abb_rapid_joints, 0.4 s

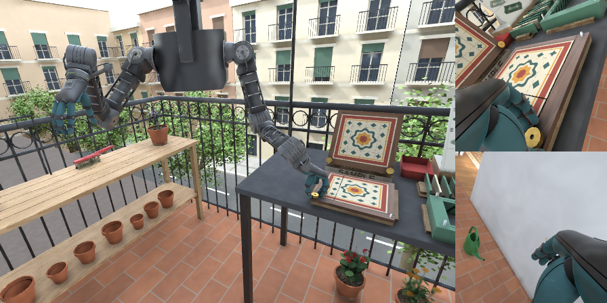R joints 33 26 -14 116 25 -104 23, 557 -244 375, 0 0 -100, 100 0 0, 96, tips 15 -12 123, 21 106 124, 4 106 125, -13 107 122. L joints 7 12 13 82 -27 -97 95, 425 518 42, 0 0 -100, 38 -93 0, 34, tips 15 -22 125, 24 -71 125, 6 -71 125, -10 -40 66. Torso joints 487. Base. Camera 1209 273 533, -93 -10 -36, -8 99 -6
T_ROB_R: MoveAbsJ [33.1,26.1,-13.9,115.7,25.0,-103.6,23.3], vmax, fine, tool0;
T_ROB_R: g_MoveTo 96.0;
T_ROB_R: Set_thumb [15.0,-12.0,123.1];
T_ROB_R: Set_index [21.1,105.6,124.2];
T_ROB_R: Set_middle [4.0,106.3,125.3];
T_ROB_R: Set_ring [-12.5,106.7,121.6];
T_ROB_L: MoveAbsJ [7.4,12.4,12.8,82.4,-26.7,-97.0,95.0], vmax, fine, tool0;
T_ROB_L: g_MoveTo 34.0;
T_ROB_L: Set_thumb [15.0,-21.8,124.6];
T_ROB_L: Set_index [24.1,-70.6,124.9];
T_ROB_L: Set_middle [6.4,-71.1,124.8];
T_ROB_L: Set_ring [-9.8,-40.0,65.6];
Set_torso [487.1];
Set_base [0.0,0.0,0.0];

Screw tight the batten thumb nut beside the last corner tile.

T_ROB_R: MoveAbsJ [33.1,26.1,-13.8,115.8,25.0,-103.6,23.3], vmax, fine, tool0;
T_ROB_L: MoveAbsJ [1.4,15.1,10.5,88.5,-22.5,-89.7,84.8], vmax, fine, tool0;
T_ROB_L: g_MoveTo 4.9;
T_ROB_L: Set_thumb [14.9,-32.0,123.4];
T_ROB_L: Set_index [23.4,-64.6,125.1];
T_ROB_L: Set_middle [6.5,-65.1,124.4];
T_ROB_L: Set_ring [-9.8,-40.1,65.2];
Set_base [-0.1,0.1,0.0];
